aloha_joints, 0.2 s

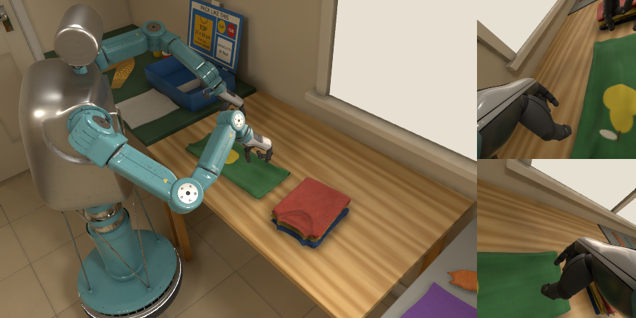R joints 54 35 -40 102 32 -90 60, 579 -216 96, -6 17 -98, 95 -30 -11, 30, tips 15 16 125, 15 78 126, 7 44 74. L joints 106 22 -111 89 69 -50 63, 581 47 96, -13 -3 -99, -95 30 12, 30, tips 15 -16 124, 15 -78 125, 7 -43 74. Torso joints 239. Base. Camera 196 -1210 989, 23 73 -64, 93 -35 -7
[1.843, 0.377, -1.946, 1.549, 1.207, -0.866, 1.094, 0.31, 0.015, -0.016, 0.124, 0.015, -0.078, 0.125, 0.007, -0.043, 0.074, 0.951, 0.605, -0.701, 1.785, 0.563, -1.579, 1.043, 0.31, 0.015, 0.016, 0.125, 0.015, 0.078, 0.126, 0.007, 0.044, 0.074, 0.239, 0.000, 0.000, 0.000]

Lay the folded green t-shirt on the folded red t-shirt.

[1.821, 0.356, -1.926, 1.502, 1.255, -0.797, 0.930, 0.31, 0.015, -0.016, 0.124, 0.015, -0.078, 0.125, 0.007, -0.043, 0.074, 0.899, 0.598, -0.700, 1.895, 0.472, -1.667, 1.214, 0.32, 0.015, 0.016, 0.125, 0.015, 0.078, 0.126, 0.007, 0.044, 0.073, 0.239, 0.000, 0.000, 0.000]
